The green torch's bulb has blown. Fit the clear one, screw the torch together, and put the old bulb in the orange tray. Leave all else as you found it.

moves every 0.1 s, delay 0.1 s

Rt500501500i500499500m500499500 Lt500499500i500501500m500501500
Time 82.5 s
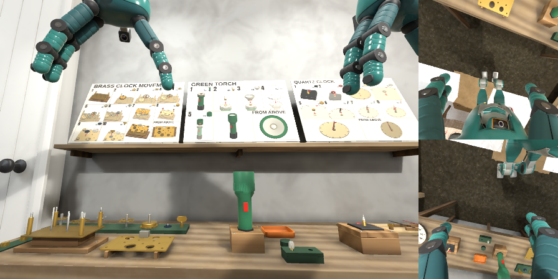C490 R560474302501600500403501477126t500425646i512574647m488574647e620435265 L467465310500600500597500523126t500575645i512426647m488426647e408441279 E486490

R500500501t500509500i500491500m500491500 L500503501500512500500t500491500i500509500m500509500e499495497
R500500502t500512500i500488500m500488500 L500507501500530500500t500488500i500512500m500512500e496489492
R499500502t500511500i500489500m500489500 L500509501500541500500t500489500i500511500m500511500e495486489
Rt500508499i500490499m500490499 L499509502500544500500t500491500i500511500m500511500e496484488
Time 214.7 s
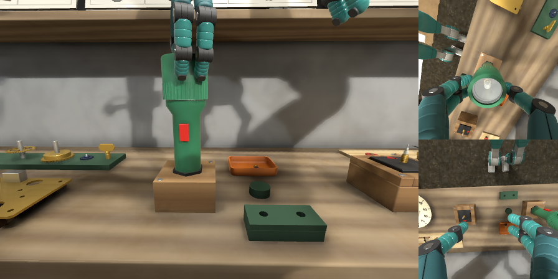C514 R545478304500600500400500500069t500456645i512542646m488543646e613435276 L492492316500600500480500598051t500534645i512465646m488466646e420429295 E500514

L500500500500558500500
L500500500500558500500e499510504
L500500500500558500500
L500500500500558500500
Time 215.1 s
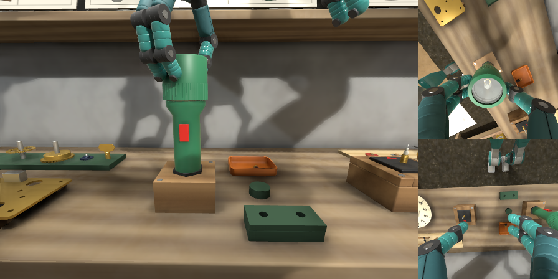C514 R545478304500600500400500500069t500456645i512542646m488543646e613435276 L493492316500600500563500578051t500534645i512465646m488466646e420434297 E500514

L500500500500558500500
L499500500500558501500e501507503
L499500500500558501500
L500500500499558500500
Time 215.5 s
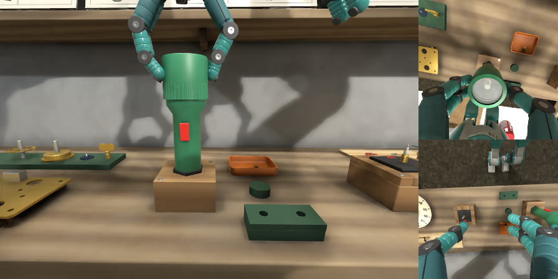C514 R545478304500600500400500500069t500456645i512542646m488543646e613435276 L493492316500600500599500512051t500534645i512466646m488466646e420438299 E500514

L499500501499558500500
L499500501500558500500e500509503
L499500500500558500500
L500500500500558500500
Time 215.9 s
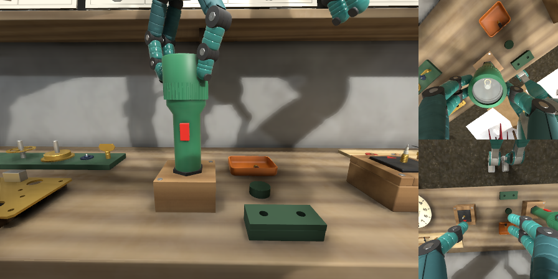C514 R545478304500600500400500500069t500456645i512542646m488543646e613435276 L493492315500600500564500423051t500534645i512466646m488466646e420443301 E500514

L500500501500558500500e501506502
L500500501500558500500
L500500500501558500500
L500500500500555500500
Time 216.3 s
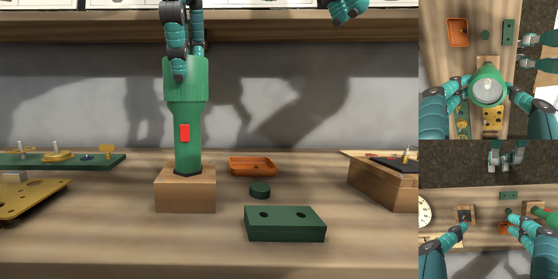C514 R545479304500600500400500500069t500456645i512542646m488543646e613435276 L492492315500600499482499402051t500534645i512466646m488467646e420447302 E500514

L500500501500535500500
L502500499500514500500t500477494m500514497
hold
hold
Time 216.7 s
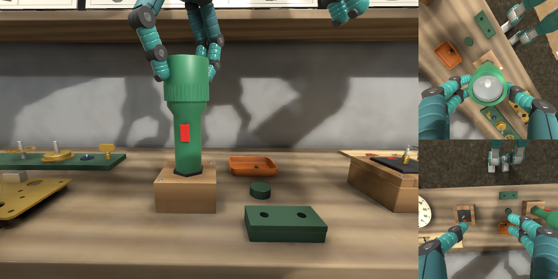C514 R545479304500600500400500500069t500456645i512542646m488543646e614435276 L492492316500600500436500423051t500534645i512465646m488469646e420450302 E500514

R500500500 Lt500483496i500515497m500511498
Lt500494499i500505499m500504499
L502499499500501500500t500501500i500499500m500499500
Lt500502500i500498500m500498500
L501499499500500500500t500503500i500496500m500497500
L501498499500499500500t500503500i500495500m500496500
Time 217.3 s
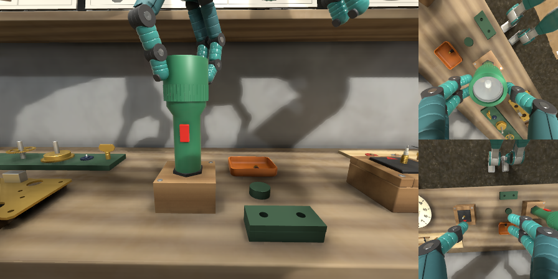C514 R545479304500600500400500500069t500456645i512542646m488543646e613435276 L492492316500600500436500423055t500537645i512464646m488466646e420450303 E500514

L501490500t500512500i500488500m500486500e501492499
L500482500500499500500t500514500i500488500m500484500e501481495
L498475499t500511500m500487500e500475493
L496472498500498500500m500494500e497477492
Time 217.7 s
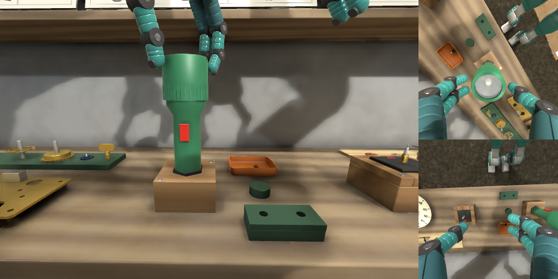C514 R545478304500600500400500500069t500456645i512542646m488543646e613435276 L492487316500600500437500422074t500546646i512454647m488456646e421445302 E500514

L487476494500494500500e487477488
L476483490499489500500e478481485
L470487487500487500500e470487483
L469492486500487500500
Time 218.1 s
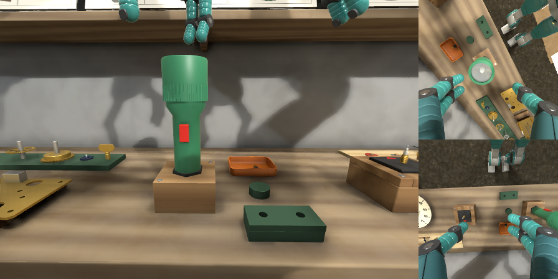C514 R545479304500600500400500500069t500456645i512542646m488543646e613435276 L488478314500600500442500418084t500551645i512450646m488450646e415436296 E500514

L475494489500489500500
L483497492499492500500
L491498496499496500500
hold
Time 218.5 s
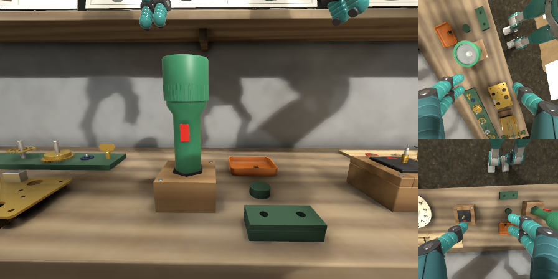C514 R545478304500600500400500500069t500456645i512542646m488543646e614435276 L476475308500600500459500409085t500551645i512450646m488450646e405434291 E500514

hold
hold
hold
hold
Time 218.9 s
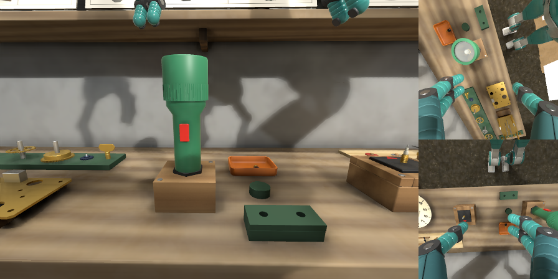C514 R545478304500600500400500500069t500456645i512542646m488543646e613435276 L475474308500600500460500408085t500551645i512450646m488450646e404434291 E500514

hold
hold
hold
hold
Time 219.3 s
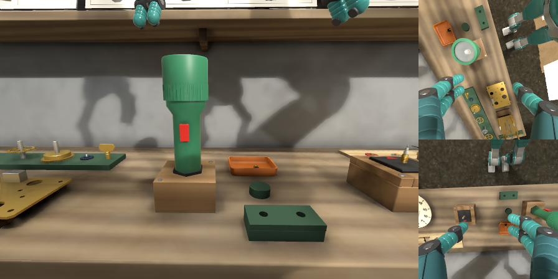C514 R545478304500600500400500500069t500456645i512542646m488543646e613435276 L475474308500600500460500408085t500551645i512450646m488450646e404434291 E500514

done
